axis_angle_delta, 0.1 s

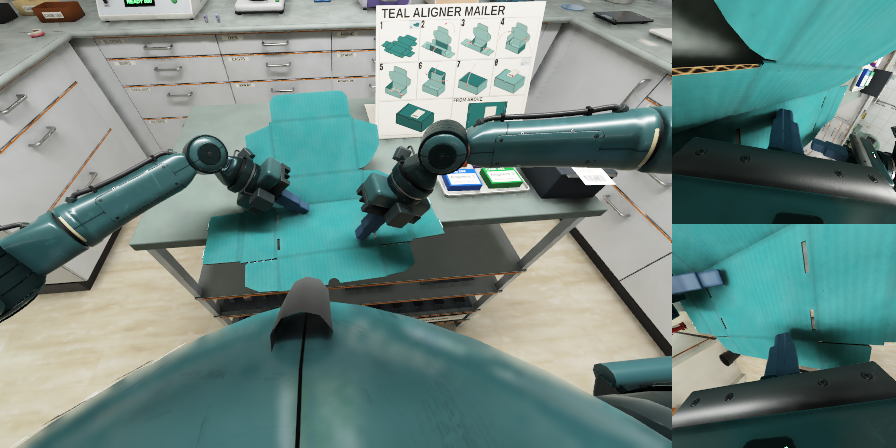R 399 -84 915, -1 47 -88, 6 -88 -47, 0. L 489 31 895, 0 -71 -70, -2 -70 71, 0. Base. Head -5 52. Camera 102 -7 1325, 62 -5 -79, -9 -100 0

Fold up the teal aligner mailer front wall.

right position: 1.7 -1.2 0.1; rotation: -0.69 -0.68 -0.23 4.4
left position: -1.2 1.2 0.1; rotation: 0.98 -0.09 0.17 4.3; gripper: 0.0
base: 0.0 0.0 0.0
head: 0.1 0.0
